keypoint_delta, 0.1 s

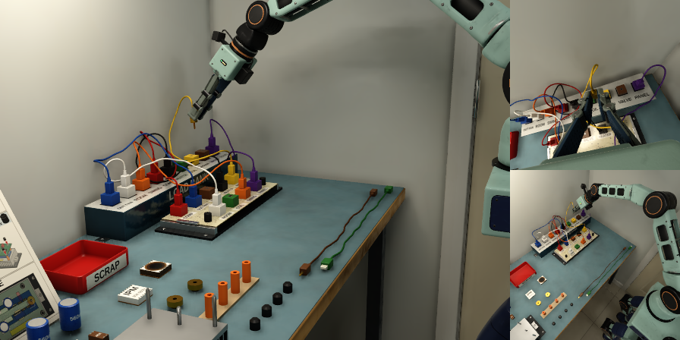R -141 275 1541, -58 78 21, 44 9 89, 13. Base. Camera 479, 0 27 96, 100 1 0

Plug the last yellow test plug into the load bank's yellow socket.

R497552509493486528481482505 B500500500
